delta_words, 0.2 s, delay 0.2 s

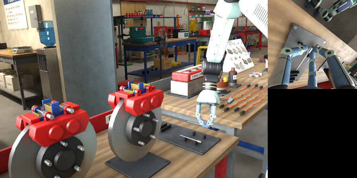R 291 419 914, -15 93 -32, -65 -34 -68, 6, tips 0 -21 146, 6 3 146, -5 2 146. Base. Camera 1226, -1 26 97, 100 5 0

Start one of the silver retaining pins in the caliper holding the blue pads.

R left 26 up 81 near 55 tipaway 6 cw 1 tipright 3 open 1t500516493i481490487m519490486 B500500500
